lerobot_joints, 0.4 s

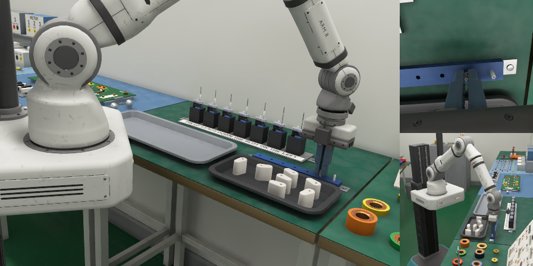R joints -1 49 95 0 36 -34, 634 13 831, -1 0 -100, 58 -81 0, 4. Torso joints 528. Base. Camera 97 -739 1212, 27 90 -33, 96 -26 7
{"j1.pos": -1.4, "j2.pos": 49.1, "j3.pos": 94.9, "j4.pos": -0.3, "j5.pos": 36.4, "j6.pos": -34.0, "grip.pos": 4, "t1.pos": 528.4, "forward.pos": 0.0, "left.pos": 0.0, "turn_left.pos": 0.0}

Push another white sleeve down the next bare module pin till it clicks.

{"j1.pos": -1.6, "j2.pos": 47.0, "j3.pos": 95.2, "j4.pos": -0.3, "j5.pos": 38.2, "j6.pos": -33.9, "grip.pos": 0, "t1.pos": 528.3, "forward.pos": 0.0, "left.pos": 0.0, "turn_left.pos": 0.0}
